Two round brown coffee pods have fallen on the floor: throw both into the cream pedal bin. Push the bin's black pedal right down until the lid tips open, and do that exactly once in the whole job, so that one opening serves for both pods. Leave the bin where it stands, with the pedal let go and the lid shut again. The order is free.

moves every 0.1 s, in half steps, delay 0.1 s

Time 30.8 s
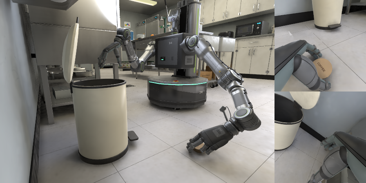C512 R450508503500600500416500446114t518487647i525624648m505625649r485625645l467623622e495513573 L568606411478586545593505535086t518495648i528392649m507390649r488452578l475454570e632533466

Lt499499500i500501500
Lt500496500i500505500m500505500
Lt500492500i500509500m500508500
Lt500489500i500510500m500511500
Lt499489500i500510500m500512500
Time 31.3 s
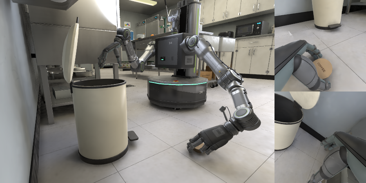C512 R450508503500600500416500446114t518487647i525624648m505625649r485625645l467623622e495513573 L568606411478586545593505535076t518491648i528399649m508395649r488452579l474454571e632533466

Lt499490500i500510500m500512500
Lt500490500i500511500m499512500
Lt500502500i500501500m499500500
Lt501497499i499501499m499498499r500500499l500500499
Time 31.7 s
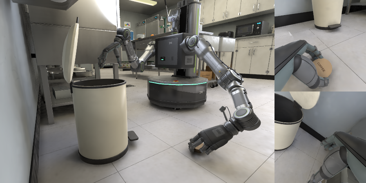C512 R449508503500600500416500446114t518487647i525624648m505625649r485625645l467623622e495513573 L568606411478586545593506535058t517483649i529407650m508407650r488452579l474454571e632533466

Lt501492499i499503499m500499499r500500496l501500497
Lt501490499i499505500m500501500
Lm500502500r500500496l501499497
Lt501490499i499509499m499505500r500500497l501499497
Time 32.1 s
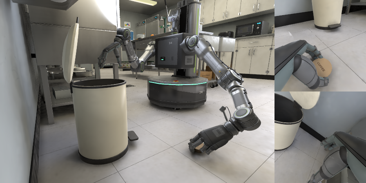C512 R450508503500600500416500446114t518487647i525624648m505625649r485625645l467623622e495513573 L568606411478586545593505535058t518481648i528405649m508406649r489452575l475453568e632533466

Li499511499r500500497l501499497
Lr500500497l500500497
Lr500499497l500500497
L501496502t501490499r500499497
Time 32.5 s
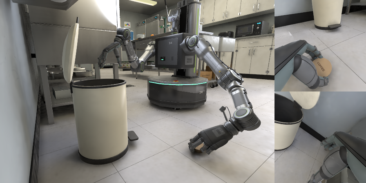C512 R450508503500600500416500446114t518487647i525624648m505625649r485625645l467623622e495513573 L568606411478586545593506535057t518481648i528406649m508407649r489452571l475453564e632533466

L503476501r499499497l500499498
L502452499
L493422500
L482404501r500498499l500499499
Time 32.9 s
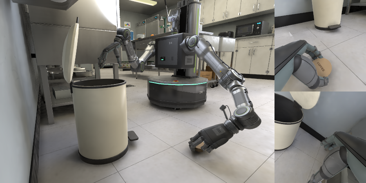C512 R450508503500600500416500446114t518487647i525624648m505625649r485625645l467623622e495513573 L568601411478587545593505535056t518481648i528407649m507408649r488451568l474452562e637531466

L464392503
L453386503500502500500
L439386504
L430388504500502500500
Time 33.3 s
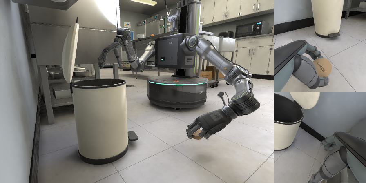C512 R450508503500600500416500446114t518487647i525624648m505625649r485625645l467623622e495513573 L562583412479587545594505535056t518481648i528407649m507408649r488450567l474451561e642524463

L425392503500502500500
L423394504499502498500
L420396503
L417398505500502500500
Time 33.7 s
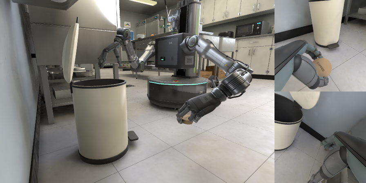C512 R450508503500600500416500446114t518487647i525624648m505625649r485625645l467623622e495513573 L548564412480587545594504534056t518481648i528407649m507408649r488450567l474451561e636518458

L414400505
L414400505498502501500
L414402505497502499500
L413404506
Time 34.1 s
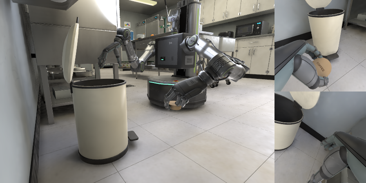C512 R450508503500600500416500446114t518487647i525624648m505625649r485625645l467623622e495513573 L533547413481587545594504533055t518481648i528408649m507409649r488450567l474451561e625514454

L411404507
L409406508497500499500
L406408507t500488499i500509499m501503500r500499499
L405412508497500499500t499491499i500506499m501506499
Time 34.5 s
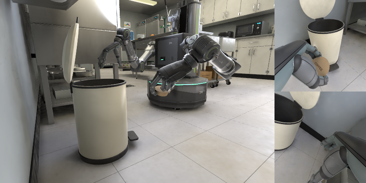C512 R450508503500600500416500446114t518487647i525624648m505625649r485625645l467623622e495513573 L518531414482588544595504532049t518477648i528412649m507408649r488450567l474451561e609509450

L402416508t499492499m501508499
L398420510497500499500i500504500m500508499
L392426511t501493499i500503500m499506499
L388436511497500499500t501505501i501497501m499499501r500503512l501503510
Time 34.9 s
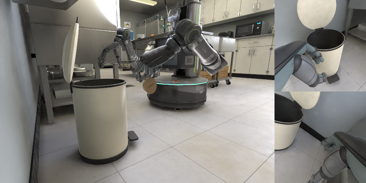C512 R450508503500600500416500446114t518487647i525624648m505625649r485625645l467623622e495513573 L500517415482588544595503532033t517469647i528419648m508416648r488449567l474451561e589502450

L386450512m500498501
L420470511t500506501
L460486508
L492496502497498499500
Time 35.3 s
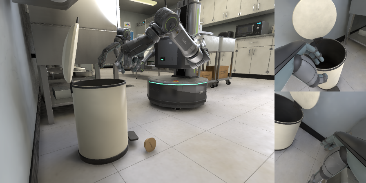C512 R449508503500600500416500446114t518487647i525624648m505625649r485625645l467623622e495513573 L483509417483588544595503531041t518473648i529415649m508415649r488452578l475454571e573495453

hold
hold
L501498502
L504498500500498500500t500502500i500497500m500498500
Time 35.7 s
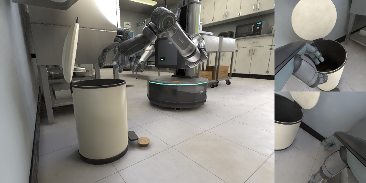C512 R450508503500600500416500446114t518487647i525624648m505625649r485625645l467623622e495513573 L482509416483589542595503532041t518474648i529415649m508415649r488452579l475454571e573495453

L514500496498492501500t500506500i500494500m500494500
L526504493496484505500t500509500i500491500m500491500
L542510491493476509500t500511500i500490500m500490500
L551516492495470510500t500511500i500490500m500490500
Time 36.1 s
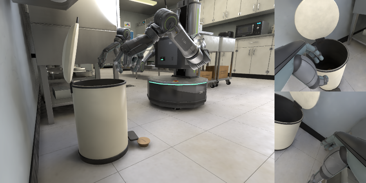C512 R450508503500600500416500446114t518487647i525624648m505625649r485625645l467623622e495513573 L486510415478589539592505540059t518483648i529406649m508406649r488452579l475454571e580500452

L559522493495464510500t500511500i500489500m500489500
L561532494495462510500t500511500i500489500m500489500
L562546495496460509500t500511500i500490500m500489500
L558564503498462508500
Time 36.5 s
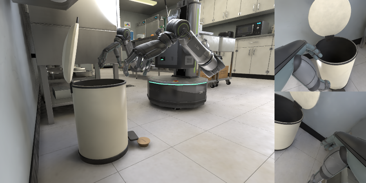C512 R450508503500600500416500446114t518487647i525624648m505625649r485625645l467623622e495513573 L496516413465589529580513559087t518497648i529392649m508391649r488452579l475454571e600510452

L548584511500462507500m500497500
L538600517502464503500t500501500
L527612521504466502500
L516614523504470502500
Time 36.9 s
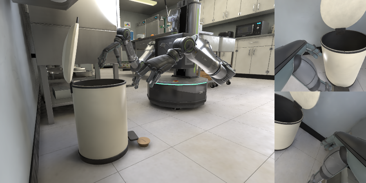C512 R450508503500600500416500446114t518487647i525624648m505625649r485625645l467623622e495513573 L503532415456588520563514576094t518500648i529389649m508388649r488452579l475454571e614523457

L508616525504474500500
L505616527504476500500
L501616529506476499500
L501616529504476500500
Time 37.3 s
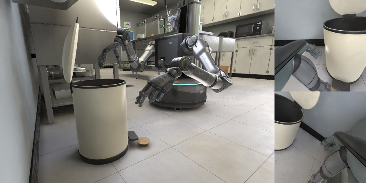C512 R450508503500600500416500446114t518487647i525624648m505625649r485625645l467623622e495513573 L504554419453587516551512585094t518500648i529389649m508388649r488452579l475454571e616538468

L497616530506478499500
L497616530504478500500
L495614531506478499500
L496610533504478500500
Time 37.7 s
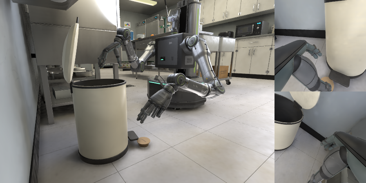C512 R450508503500600500416500446114t518487647i525624648m505625649r485625645l467623622e495513573 L503575424451587512538508592094t518500648i529389649m508388649r488452579l475454571e613551481

L496600528503480498500
L497586523503484498500
L497566518502488499500
L499548514502490499500
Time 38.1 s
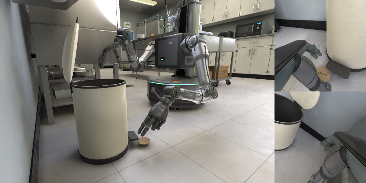C512 R450508503500600500416500446114t518487647i525624648m505625649r485625645l467623622e495513573 L502591428451587510529506596094t518500648i529389649m508388649r488452579l475454571e610559491

L499526510
hold
hold
hold
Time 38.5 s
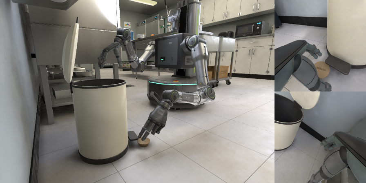C512 R450508503500600500416500446114t518487647i525624648m505625649r485625645l467623622e495513573 L502595429451587509526505596094t518500648i529389649m508388649r488452579l475454571e609561494

L495514484
L492532472
L492546472
L496546481t500497500i500501500m500502500
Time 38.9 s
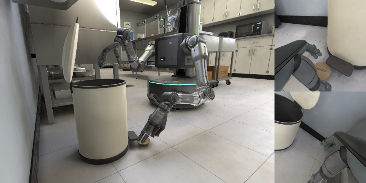C512 R450508503500600500416500446114t518487647i525624648m505625649r485625645l467623622e495513573 L501598426451587509526505596094t518500648i529389649m508388649r488452579l475454571e608560493

L498538492m500501500
L501528497t500492501i499503500m500503500r500500498l500500498
L500516500t500499500i499500500m499500500r500501500l500499500
Li500501500m500501500r500500501l500500501
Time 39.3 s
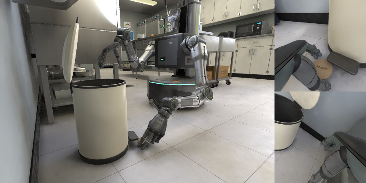C512 R450508503500600500416500446114t518487647i525624648m505625649r485625645l467623622e495513573 L501606425451587509526505596086t518495648i528391649m508391649r488452578l475453570e606561494

hold
Lt500499500m500502500
Lt500495500i500504500m500505500
Lt500492500i500508500m500508500
Lt500489500i500510500m500511500
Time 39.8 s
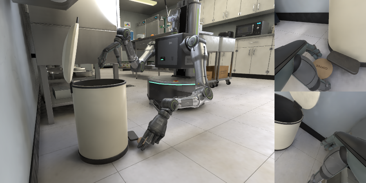C512 R450508503500600500416500446114t518487647i525624648m505625649r485625645l467623622e495513573 L501606425451587509526505596082t518494648i528394649m508393649r488452579l475454571e605561494

Lt500489500i500510500m500512500
Lt500490500i500510500m500512500
Lt500490500i500511500m500512500
Lt500501500i500501500m499500500
